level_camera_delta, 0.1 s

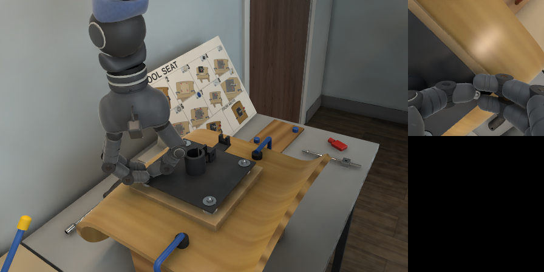R -127 394 492, 1 100 0, -99 1 -14, 0, tips 0 -12 158, 15 6 158, -15 13 161. Base. Camera 625, -4 54 84, 100 7 0

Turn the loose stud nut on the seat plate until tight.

R496500501500547500500t500504497i500500500m500493496 B500500500
